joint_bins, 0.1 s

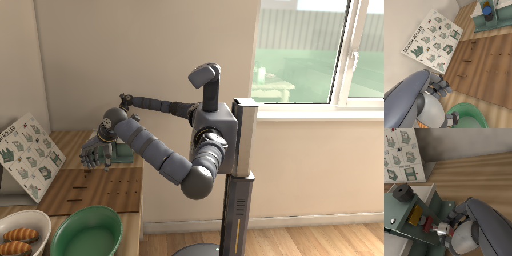R joints 52 70 -41 70 -63 74 -169, 550 -426 88, -19 74 -64, 97 3 -24, 20, tips 14 30 124, 20 65 126, 4 65 125, -12 59 122, -28 61 109. L joints 111 77 -81 106 108 -80 -6, 470 329 239, 0 1 -100, -77 64 0, 40, tips 15 -20 124, 21 -74 125, 4 -74 125, -12 -75 122, -27 -77 109. Torso joints 636. Base. Camera 247 1282 731, -9 -93 -34, -100 8 4

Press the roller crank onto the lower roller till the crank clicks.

127 129 128 131 128 126 130 14 128 128 128 128 128 128 128 128 128 128 128 128 128 128 128 128 128 128 128 128 128 128 104 128 128 128 128 128 128 128 128 128 128 128 128 128 128 128 128 128 128 128
